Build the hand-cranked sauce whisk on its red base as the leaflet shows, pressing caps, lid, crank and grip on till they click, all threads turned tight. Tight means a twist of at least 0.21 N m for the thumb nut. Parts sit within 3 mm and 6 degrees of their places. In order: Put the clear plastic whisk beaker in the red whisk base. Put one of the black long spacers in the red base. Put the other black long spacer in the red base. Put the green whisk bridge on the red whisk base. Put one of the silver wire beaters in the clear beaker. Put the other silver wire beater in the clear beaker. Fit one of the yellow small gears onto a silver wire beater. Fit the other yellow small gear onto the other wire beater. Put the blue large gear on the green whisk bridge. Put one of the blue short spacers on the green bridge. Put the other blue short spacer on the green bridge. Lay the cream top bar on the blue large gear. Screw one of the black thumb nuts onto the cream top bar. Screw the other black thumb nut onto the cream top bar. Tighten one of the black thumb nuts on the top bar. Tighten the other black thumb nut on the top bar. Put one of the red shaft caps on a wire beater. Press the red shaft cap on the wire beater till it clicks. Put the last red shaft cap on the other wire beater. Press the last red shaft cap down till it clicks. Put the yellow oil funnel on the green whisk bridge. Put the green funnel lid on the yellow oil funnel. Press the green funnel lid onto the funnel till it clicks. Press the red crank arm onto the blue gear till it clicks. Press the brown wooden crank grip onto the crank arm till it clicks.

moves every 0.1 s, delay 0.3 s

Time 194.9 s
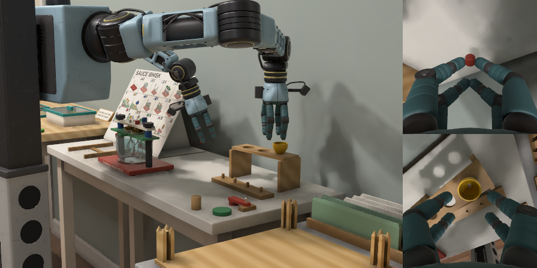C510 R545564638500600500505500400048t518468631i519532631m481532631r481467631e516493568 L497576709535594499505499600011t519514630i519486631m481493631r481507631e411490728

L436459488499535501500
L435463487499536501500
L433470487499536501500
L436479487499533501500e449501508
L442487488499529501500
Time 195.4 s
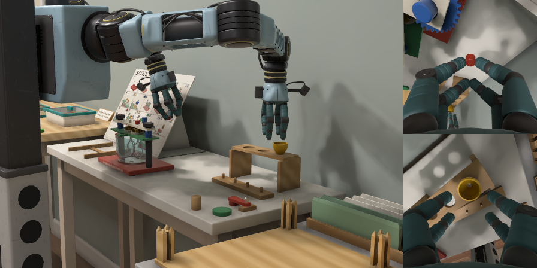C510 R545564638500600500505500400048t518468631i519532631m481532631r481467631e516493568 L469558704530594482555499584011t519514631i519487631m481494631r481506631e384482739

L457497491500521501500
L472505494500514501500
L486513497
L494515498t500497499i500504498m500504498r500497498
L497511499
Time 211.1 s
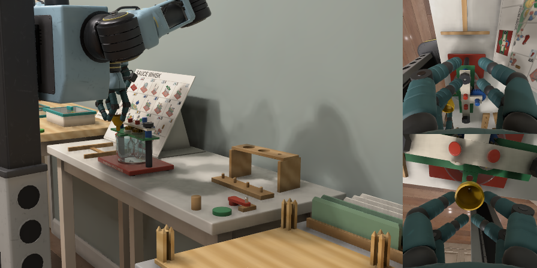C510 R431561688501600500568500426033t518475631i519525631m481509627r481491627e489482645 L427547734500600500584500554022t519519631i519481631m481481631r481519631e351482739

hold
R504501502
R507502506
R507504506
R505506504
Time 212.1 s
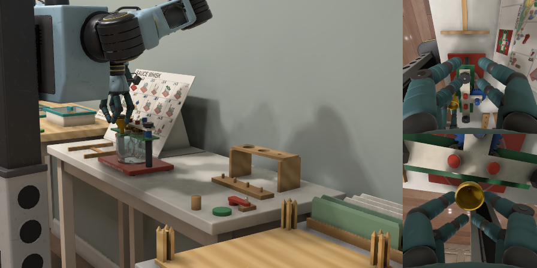C510 R433564690501600500568500426033t518475631i519525631m481509627r481491627e490484645 L427547733500600500584500554022t519519631i519481631m481481631r481519631e351482739

R500508498
R500505499
hold
hold
R500499499t500508499i500487497
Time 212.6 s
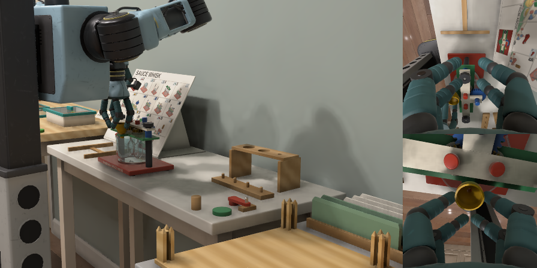C510 R433567690501600500568500426033t518475631i519525631m481509627r481491627e490485646 L427546733500600500584500554022t519519631i519481631m481481631r481519631e351482739

R500497499t500503500i500496499
R500492499t500499500i500501500m500501500r500499500
R501487498t500497500i500503500m500503501r500497501
R503479496500501500500t500495500i500505500m500506501r500494501
R507473493500503500500t500499500i500501500m500509502r500491502
R520477484500507500500t500493500i500507500m500517503r500484503
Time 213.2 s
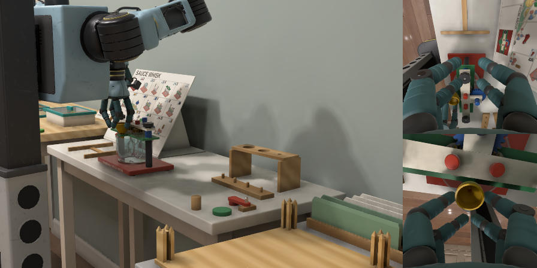C510 R433565690501600500568500426037t518473631i519527631m481510627r481490627e490484646 L427547733500600500584500554022t519519631i519481631m481481631r481519631e351482739

R534486475500513500500m500519503r500482503
R550494464500519500500t500495500i500506500m500516502r500484502
R560498457500522500500m500510501
R565500453500524500500r500494500e539492436
R566501452499525500500m500503500r500497500
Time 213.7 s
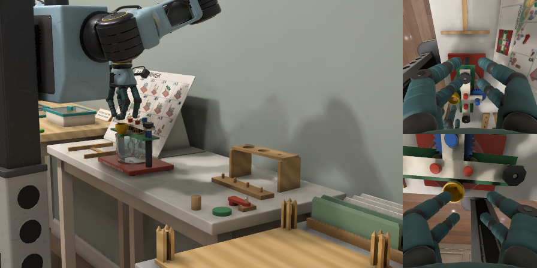C510 R444557683501600501557500418052t518465631i519533631m481529631r481471631e500479635 L427547733500600500584500554022t519519631i519481631m481481631r481519631e351482739

R565505453499525500500
R564509453499525500500
R564515453499525499500
R564519453499525499500e508518428
R562522452499525499500e502527428
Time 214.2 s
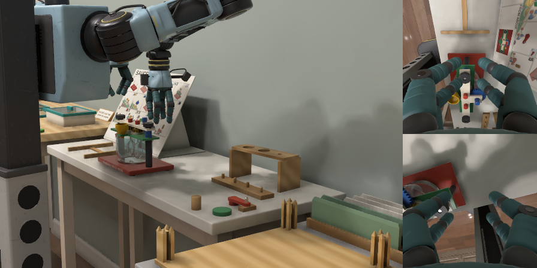C510 R473559663500600502523502403053t518465631i519535631m481535631r481466631e515479603 L427546733500600500584500554022t519519631i519481631m481481631r481519631e351482739

R560522450499525500500e495537427
R557522446499526500500e487541427
R554523442498526499500e479540430
R551523439498525499500
R549523437498525499500
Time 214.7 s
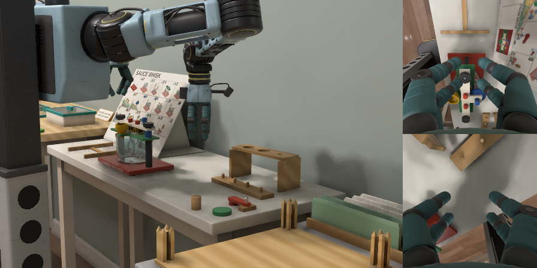C510 R498566645499600502488501401053t518465631i519535631m481535631r481466631e517488576 L427546733500600500584500554022t519519631i519481631m481481631r481519631e351482739

R548522437499525499500
R548522438499525499500e467516462
R544520443499523499500e473513473
R538519451499519499500e480511482
R526519466499513499500e491504492
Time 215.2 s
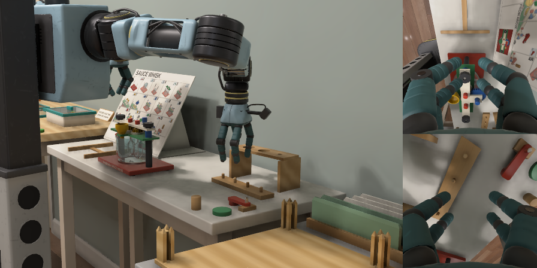C510 R523577616499600501448501414053t518465631i519535631m481535631r481466631e502503545 L427546733500600500584500554022t519519631i519481631m481481631r481519631e351482739

R514520480499508499500
R505514491
R501507497
hold
hold
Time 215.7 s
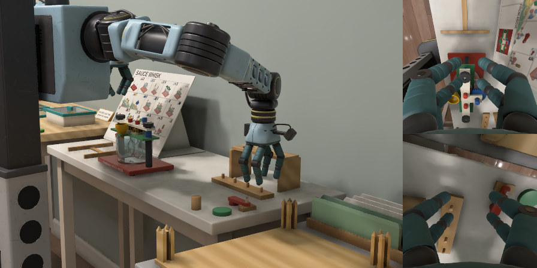C510 R534586602500600501432500426053t518465631i519535631m481535631r481466631e497505540 L427546733500600500584500554022t519519631i519481631m481481631r481519631e351482739

hold
hold
hold
R498499501
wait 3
B499500500
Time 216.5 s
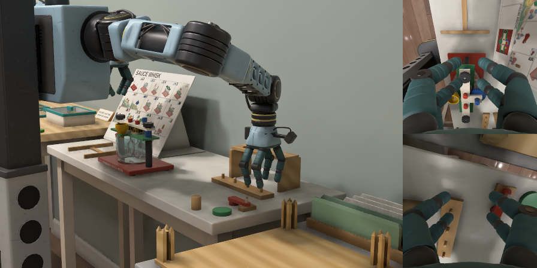C510 R534586603500600500432500426053t518465631i519535631m481535631r481466631e497505540 L427546733500600500584500554022t519519631i519481631m481481631r481519631e351482739

B491502500
B478505501
B463508501
B452511501
B446512501
B448511501
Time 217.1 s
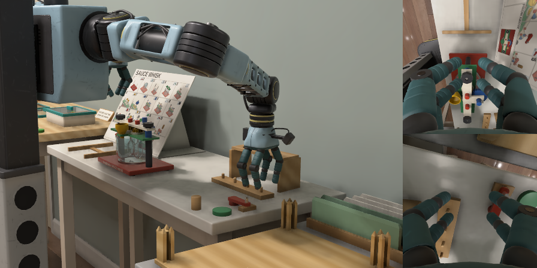C510 R530587600500600500433500426053t518465631i519535631m481535631r481466631e490505535 L423547730499600500584501554022t519519631i519481631m481481631r481519631e343482735

B455509501
B468507501
B484504500
hold
hold
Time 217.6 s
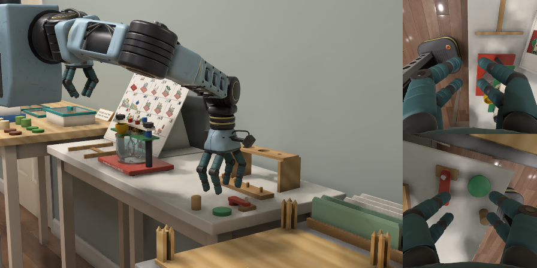C510 R506586585501600501433501426053t518465631i519535631m481535631r481466631e469505523 L398546715500600500584500555022t519519631i519481631m481481631r481519631e322482721

hold
hold
hold
hold
hold
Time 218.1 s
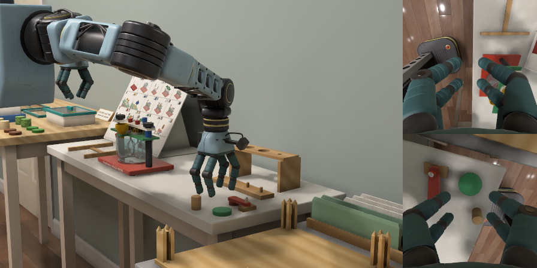C510 R506586585500600500433500426053t518465631i519535631m481535631r481466631e468505522 L398547715500600500584501555022t519519631i519481631m481481631r481519631e322482721

hold
R500509500
R500518500
R500525500
R501526501500500500500
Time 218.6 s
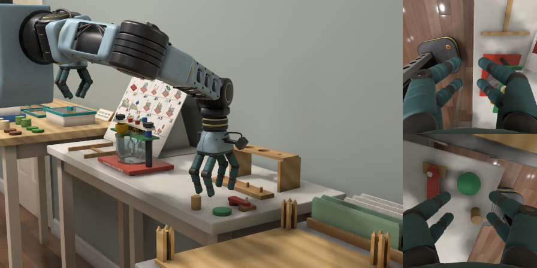C510 R505586585500600500433500426053t518465631i519535631m481535631r481466631e468505522 L397546715500600500584500555022t519519631i519481631m481481631r481519631e321482720

R500523500
R500518500t500506500i500494500m500494500r500505500
R499510499t500510500i500490500m500490500
R499504499t500505500i500495500m500495500
Rt500505500i500495500m500495500r500505500
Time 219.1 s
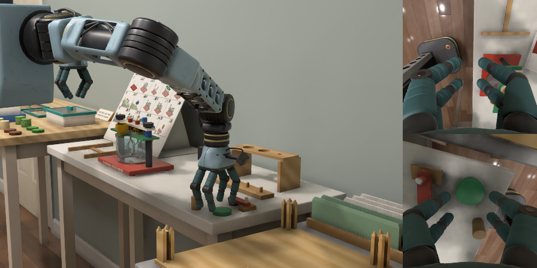C510 R505597585499600500433500426053t518465631i519535631m481535631r481466631e473504527 L397546715500600500584500555022t519519631i519481631m481481631r481519631e321482720

Rt500501500i500499500m500496500r500505500
Rt500501500
Rt500503499i500496499
Rt500505499i500492499m500494499r500505499
R499502500
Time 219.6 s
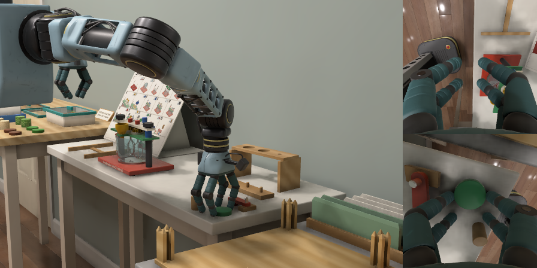C510 R505598585500600500433500426043t518471631i519530631m481527631r481473631e473504527 L397546715500600500584500555022t519519631i519481631m481481631r481519631e321482720

R499498500t500505499i500492499m500494499r500505499
R499492500m500496499
R499478500
R498465500
R494463504500499500500
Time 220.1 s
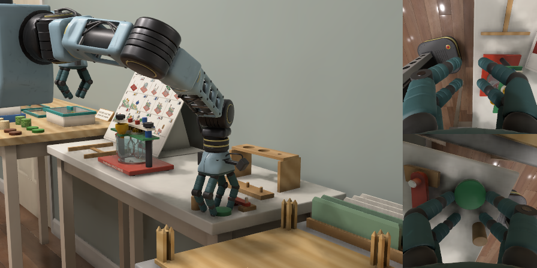C510 R505598585500600500433500426041t518472631i519529631m481521630r481478630e473504527 L397547715500600500584500555022t519519631i519481631m481481631r481519631e321482720

R490468512500497500500
R481474526499493500500
R472477540500489500500
R463478550500487500500
R458478555500486500500
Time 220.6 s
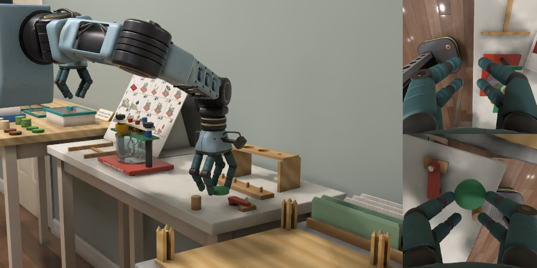C510 R502584589500600500435500424041t518472631i519529631m481520630r481479630e470504524 L397546714500600500584500555022t519519631i519481631m481481631r481519631e321482720

R456477557500485501500
R455476558500484501500
R456476558501484501500
R455477558501485501500
R456477559501485501500
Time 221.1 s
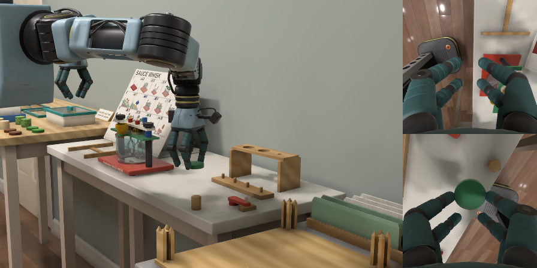C510 R485574613501600499453500412041t518472631i519529631m481520630r481479630e482500539 L397546715500600500584500555022t519519631i519481631m481481631r481519631e321482720

R456477559501485501500
R456477559501485500500
R456476558501485500500
R455476558501484501500e494485573
R455477558501484501500
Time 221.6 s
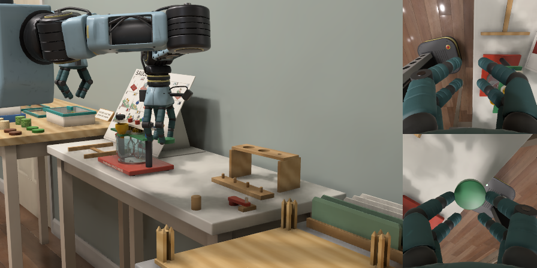C510 R466564639500600499475499403041t518472631i519529631m481520630r481479630e490495568 L397546715500600500584500555022t519519631i519481631m481481631r481519631e321482720

R455482560501485501500
R455488560501485501500
R455494561501485501500
R455498560501485500500
R457500556502486500500
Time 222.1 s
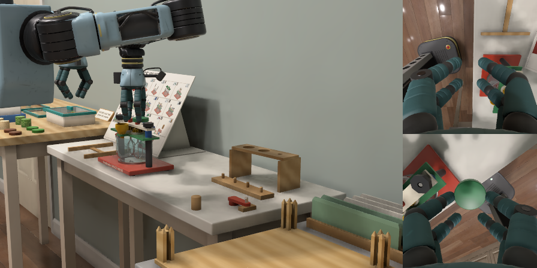C510 R446555665500600499499499400041t518472631i519529631m481520630r481479630e484490600 L397546715500600500584500555022t519519631i519481631m481481631r481519631e321482720

R462502550502487500500
R472506536502490501500
R483510523
R492514510502497500500
R498515504
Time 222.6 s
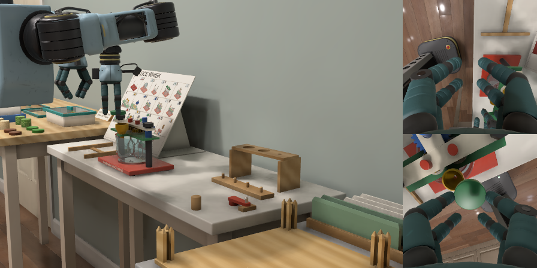C510 R428555688500600499520499402041t518472631i519529631m481520630r481479630e468492624 L397547715500600500584500555022t519519631i519481631m481481631r481519631e321482720

R499511500
hold
hold
hold
hold
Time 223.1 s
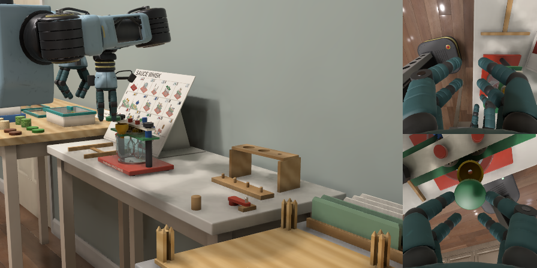C510 R426561691500600500522500402041t518472631i519529631m481520630r481479630e465495626 L397546715500600500584500555022t519519631i519481631m481481631r481519631e321482720

Ri500491498
R501500498
hold
R501500497
R501499498
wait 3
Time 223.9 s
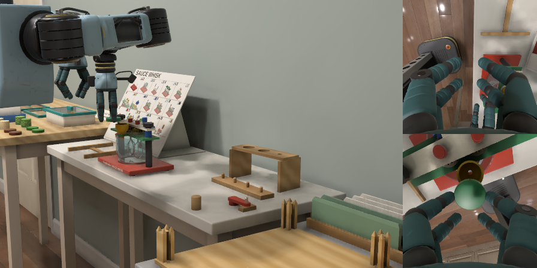C510 R426561691500600500522500402041t518472631i519529631m481520630r481479630e465495626 L397547715500600500584500555022t519519631i519481631m481481631r481519631e321482720

R508501500
R516502502500500499500
R518504502
R513506501500501498500
R506506500
R502506499
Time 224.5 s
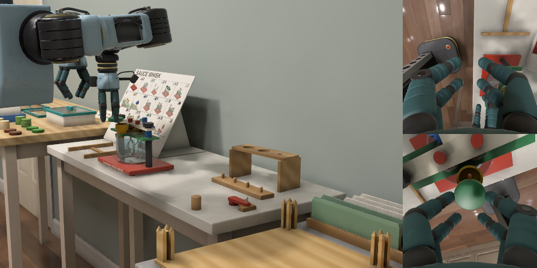C510 R430561692501600500522500402041t518472631i519529631m481520630r481479630e466496625 L397546715500600500584500555022t519519631i519481631m481481631r481519631e321482720

R500505499500500500500
R500505499
R500504499
R500502498
hold
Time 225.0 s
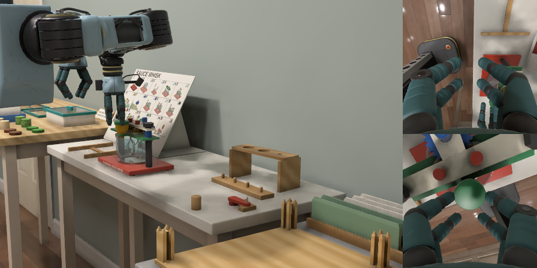C510 R432564693502600500521499402041t518472631i519529631m481520630r481479630e466497626 L397546715500600500584500555022t519519631i519481631m481481631r481519631e321482720

hold
hold
R500498499t500504500i500494499
R500496499t500501500i500498500
R500494498t500499500i500501500m500501500r500499500
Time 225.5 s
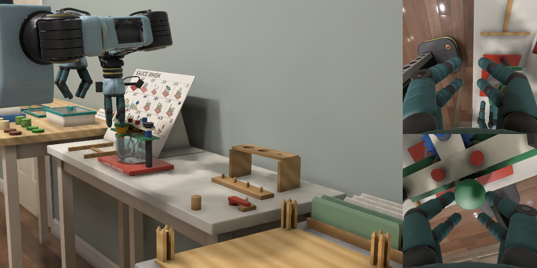C510 R432565693502600500522499402041t518472631i519529631m481520630r481479630e466497625 L397546715500600500584500555022t519519631i519481631m481481631r481519631e321482720

R500493498t500497500i500503500m500504500r500496500
R500492498500500501500t500495500i500505500m500506500r500494500
R500492498500500502500t500499500i500500499m500498501r500503501
R500493498500500502500i500499500m500498501r500503501
R500494498t500501500i500499500r500503501
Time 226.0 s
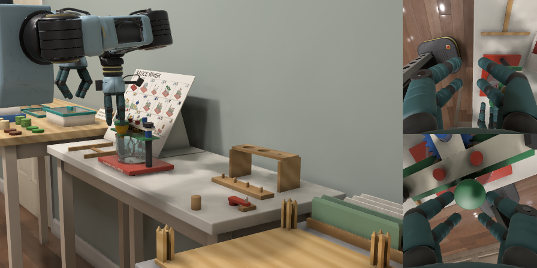C510 R432563692502600500522499402045t518469631i519531631m481522630r481477630e466496625 L397547715500600500584500555022t519519631i519481631m481481631r481519631e321482720

R500498499t500499500i500501500m500497501r500504500
R500502499t500503500i500497500m500498500
R500507499t500505499i500493499m500495498r500506498
R500511498t500510500i500490500m500498500r500502500
R500513498t500509500m500501500r500499500
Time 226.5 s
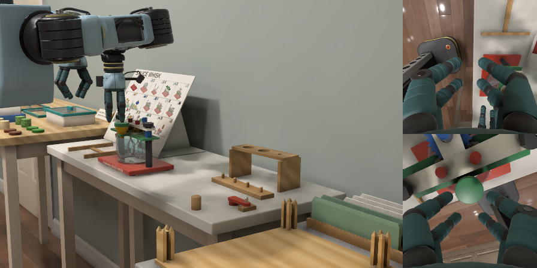C510 R432561692500600500522500402047t518468631i519532631m481520631r481479631e467496625 L397546715500600500584500555022t519519631i519481631m481481631r481519631e321482720

R500513498t500502500i500496500m500496500r500504500
R500512498t500501499i500496499m500494499r500506499
R500511498
hold
hold
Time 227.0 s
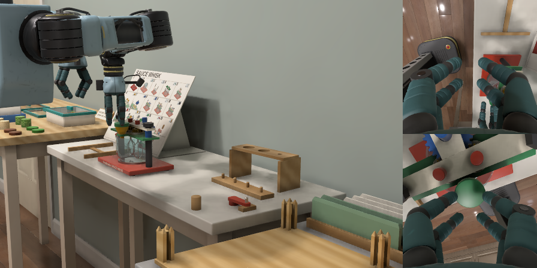C510 R432564692501600500522500402034t519475631i519525630m481517630r481483630e466497625 L397546714500600500584500555022t519519631i519481631m481481631r481519631e321482720

hold
R500503498
R500498498
R500493498
R500490498i500497500
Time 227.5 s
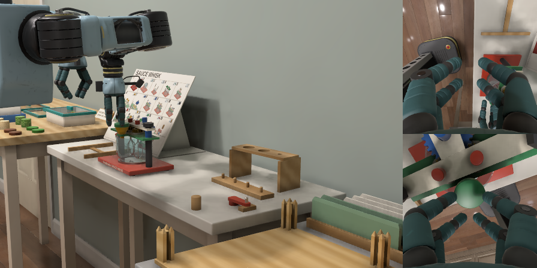C510 R432565692501600500522500402035t519474630i519525629m481512629r481488629e466497625 L397546715500600500584500555022t519519631i519481631m481481631r481519631e321482720

R500489498t500501500i500499500
Rt500492500i500509500m500514501r500486501
R500500498t500488501i500513501m500521502r500479502
R500507499t500491501i500510501m500520501r500480501
R500513499
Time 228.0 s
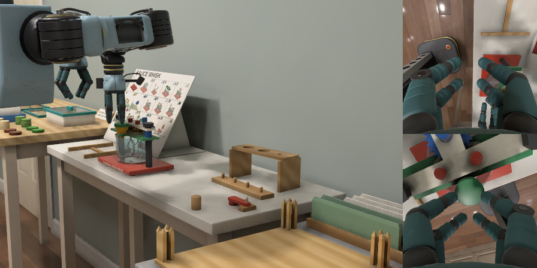C510 R432562692500600500522500402031t519475630i519523630m481513629r481488629e467496625 L397546715500600500584500555022t519519631i519481631m481481631r481519631e321482720

R500514499r500493500
R500510498i500501500m500503500
Ri500501500
R500501498
Rt500506500i500495500m500495500r500506500
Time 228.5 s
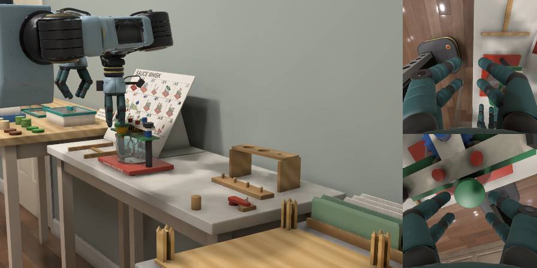C510 R432566692500600499522499402052t519465631i519534631m481534631r481466631e466498625 L397546715500600500584500555022t519519631i519481631m481481631r481519631e321482720

Rt500510500m500491500r500510500
Rt500505500m500495500r500505500
Rt500505500i500495500m500495500r500505500
Rt500501500i500498500m500498500
Rt500505499i500493499m500493499r500507499
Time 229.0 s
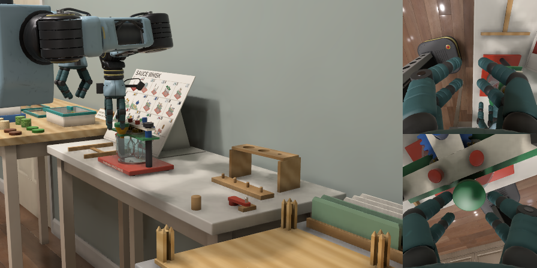C510 R432566692500600500522500402043t519472631i519531631m481530631r481471631e467498625 L397546715500600500584500555022t519519631i519481631m481481631r481519631e321482720

hold
R500497498t500506499i500492499m500494499r500506499
R500494499r500504499
R500492499
R500492499
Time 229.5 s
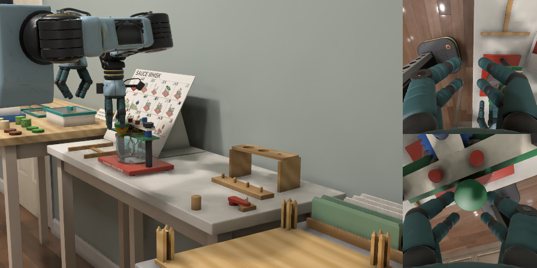C510 R432566692500600500522500402041t519473631i519530631m481523630r481477631e467498625 L397546715500600500584500555022t519519631i519481631m481481631r481519631e321482720

R500494498
hold
hold
hold
R500505498t500504499i500494499
